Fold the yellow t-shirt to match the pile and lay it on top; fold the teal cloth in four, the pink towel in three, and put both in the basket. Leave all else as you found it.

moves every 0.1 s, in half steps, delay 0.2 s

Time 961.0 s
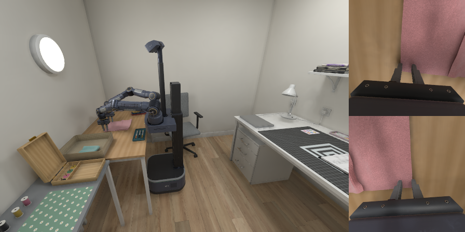C523 R298675634500600500401500486025e363587667 L307675580500600500599500514025e370590540

hold
hold
R504502499500500500496 L501504498500500500496
hold
L501502498498500500496
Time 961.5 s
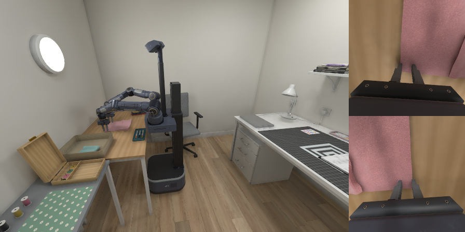C523 R298676634500600500401500486025e363587667 L307676580500600501599500514025e370591540

hold
L504504499
hold
R502502500500500500495 L504504499500500500495
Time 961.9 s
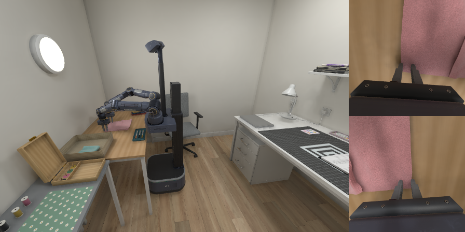C523 R298676634500600500401500486021e363587667 L307676580500600500599500515021e370591541

hold
hold
hold
hold
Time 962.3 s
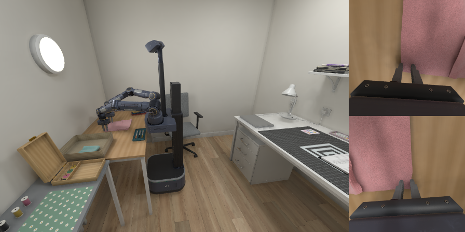C523 R298676634500600500401500486017e363587667 L307676580500600500599500515021e370591541

L501504498
R502502500500500500495 L501504498500500500494
hold
R502502500500500500495 L504504499
hold
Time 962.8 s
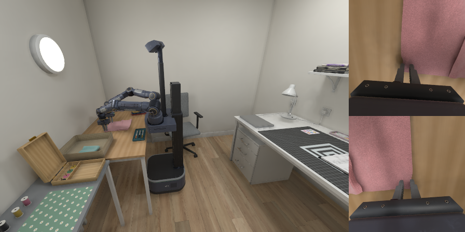C523 R298676634500600500401500486017e363587667 L307675580500600500599500515013e370591541

R502502500500500502494 L504504499500500500494
R502502500500500502494 L504504499500500500494
hold
hold
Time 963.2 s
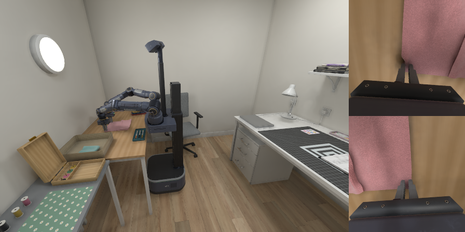C523 R298675634500600500401500486009e363587667 L307675580500600500599500515009e370591541

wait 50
R504498499 L506500499
R508490500 L510490500
R515476501 L514478499
R519462502 L518464500
R518460500500500500495 L518460500
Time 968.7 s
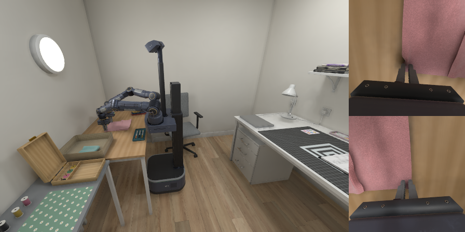C523 R299675634500600500401500486007e364586668 L308675580500600500599500515008e370590540

R515468501 L515466501
R511478502 L510478500
hold
hold
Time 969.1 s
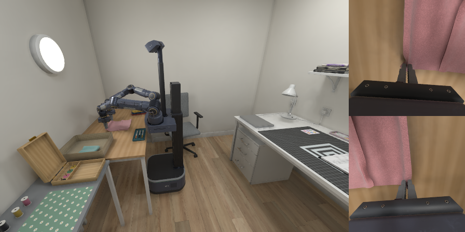C523 R302667635500600500401500486005e366579671 L311667580500600500599500515004e371582537

R501498498
L504498499
hold
hold
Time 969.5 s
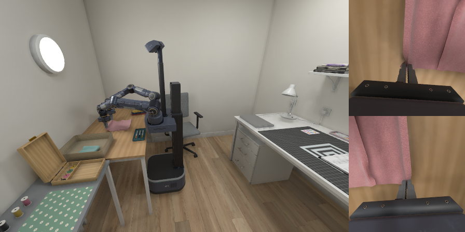C523 R302666635500600500401500486003e366579671 L311667580500600500599500515004e371582537

hold
hold
hold
R503498497
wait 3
R510490500 L510490500
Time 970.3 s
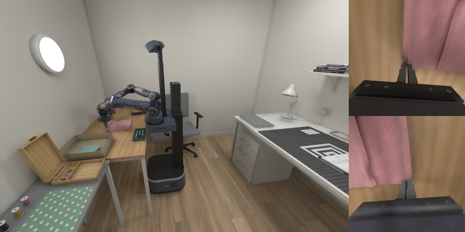C523 R303666635500600500401500486003e366579671 L311667580500600500599500515004e371582537

R519478502 L518478500
R531466503 L529466501
R540460503e519470522 L540460503
R546460504e524468525 L546460504
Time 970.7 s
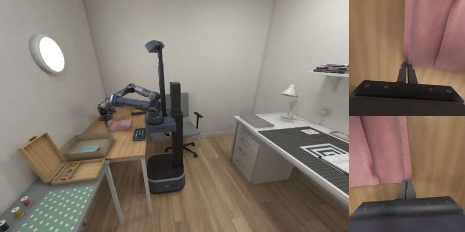C523 R306663635499600500401499486003e369575673 L314663581500600500599500515004e372577535

R546466506 L546466504
R544472504500500500500 L544474504500500502500
R546478504499500502500 L544480504501500504500
R548484505499500506500 L546484504499500506500e512470483
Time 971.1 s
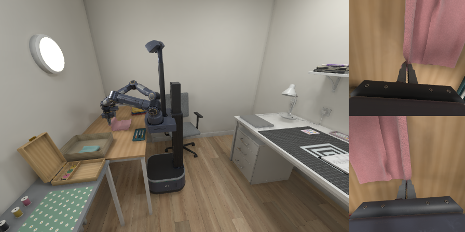C523 R314656636499600500401499486003e373568677 L323656582499600500599501515004e374569531

R549488507499498506500 L548486505499500506500
R548490505499498504500 L548490505499500504500
R548494505499500506500 L550494505499500504500
R548498505500500508500e531480519 L550500505499500506500
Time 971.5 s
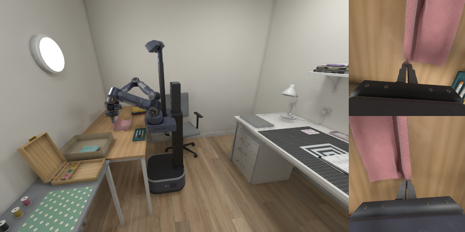C523 R324653637495600499401495485003e380560682 L332653583495600500599505515004e378561527

R550504505498500509500 L550506505500500508500
R548514505498500509500 L548512505498500509500
R548518505500500508500 L548518505498500509500
R546520504500500508500 L546522504500500508500
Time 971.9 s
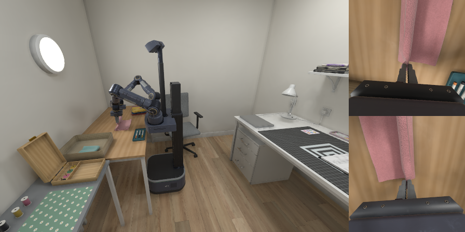C523 R334654639489599498402489486003e388555686 L343654584490599499598511515004e381555527

R544522504498500509500 L544522504500500508500
R540522505498500509500 L542522505498500509500
R538522506500500508500 L540522505498502509500
R536524504500500508500 L536522504500500508500
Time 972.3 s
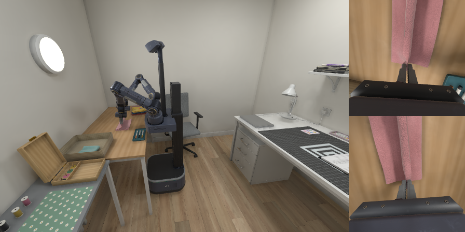C523 R344659640483598498403483486003e392551688 L352659586483599498597517515004e384551531

R535524502500500508500 L533524503500500508500e499500523
R531522503500500508500 L529524501500500508500
R527522502500500508500e499516515 L527524502499500506500
R523522501499500504500 L525522500499500504500
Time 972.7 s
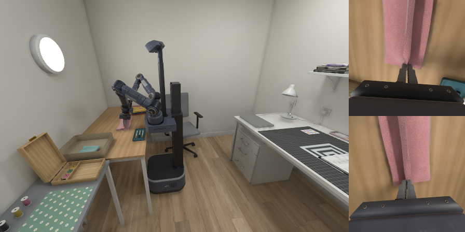C523 R351664641477597497404477486003e393550688 L359664587477597497596523514004e384549536

R521520501 L523520501
R518516500 L516516500
R512510499 L512512499
R508506498 L508506500
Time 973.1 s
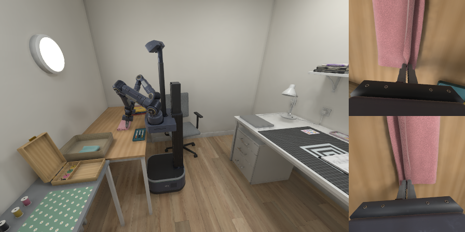C523 R356669642475597497404474486003e393554691 L364669587474597497596526514004e384550542

hold
R502498500
hold
hold
hold
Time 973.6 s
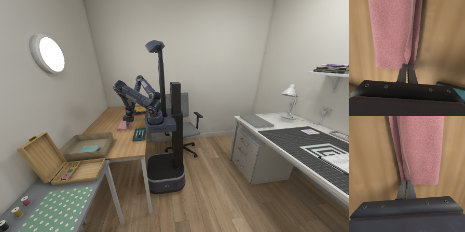C523 R357670642475597497404474486003e393555691 L365670588474597497596526514004e384551543

R504500499500500500510 L503500497500500500504
R506500499 L506500499500500500509
R508500500 L508500498
R508500500500500502517 L508502500500500502509
R510502500 L510502500
R510502500500500500518 L512502499500500500500
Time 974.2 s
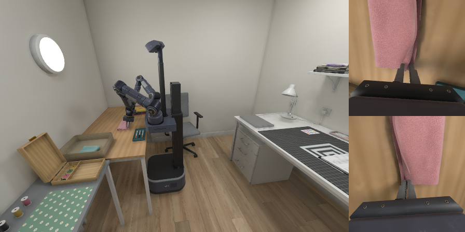C523 R357670642475597497404475486003e393555692 L366670588475597497596526514013e384551543

R512500499 L512502499
R515500501 L515502501
R516500500 L515500501
R515500501 L515500501
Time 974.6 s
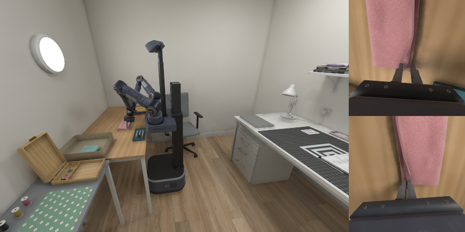C523 R359671642475597497404474486009e393556692 L368671588474597497595526514020e384551545

R513500501 L512500499
R510498500 L512498499500500500503
R508486498500500498500 L508488498501500498500
R506472499501500496504 L504474499501500496504
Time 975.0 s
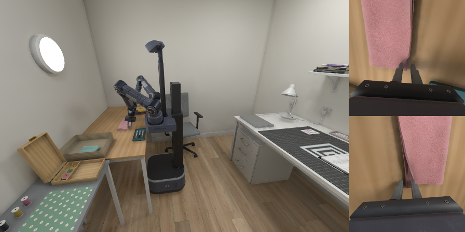C523 R362671642474597497404474486021e394556693 L370671588474597497595526514020e384550546

R504458499501500496500 L504458499501500496500
R502450500501500496505 L504450499501500496500
R503454497501500496500 L504454499501500496500
R503466497499502496500 L502466500501498496500
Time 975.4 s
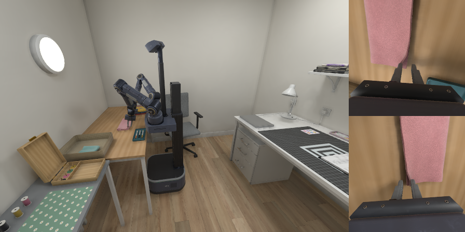C523 R363665643477597497404477486026e399546689 L371665588477597497596523514024e387545541

R502482500497514495500 L500480500503486495503
R498494500496528493500 L500494498505474495500
R496498499496534493500 L497500497507466494500
R495500497494534493503 L495500497509466494500
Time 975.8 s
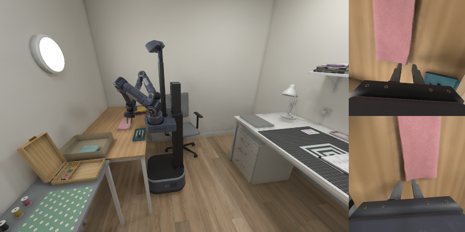C523 R363659643481598497402480493026e402542687 L372659588481598497596520522027e389543538

R493498497494536493500 L493498496509466494500
R491498498494534493500e491512506 L490498494507466494500
R487498499494534493500 L487500495507466494503
R485500499494534491500 L485500495507466496500e492510483
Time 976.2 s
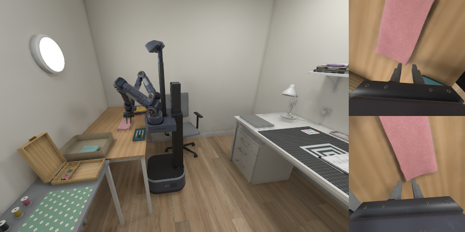C523 R361659642485599498403486520026e400543687 L370659588486599499588513546027e388544536

R483500498494534493500 L484500493507466496500e494510481
R483498498494534493500 L484498493509466494504e496508482
R483498498494534493500 L484498493509466494500e495508487
R483498498494534493503 L482498494507466494500
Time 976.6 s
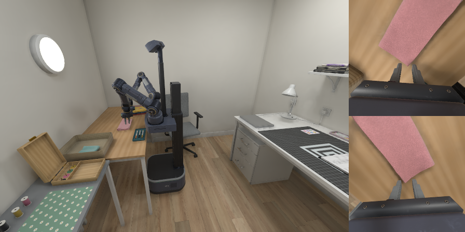C523 R358659642490599497409492541029e398545688 L367659587489599500575508565030e387545533

R481498498494536493500 L480500494507466494500
R481498498494536493504 L480500494507468494500
R483498496494534493500 L482500494509468496500
R483498496496534493500 L482498494509466496503
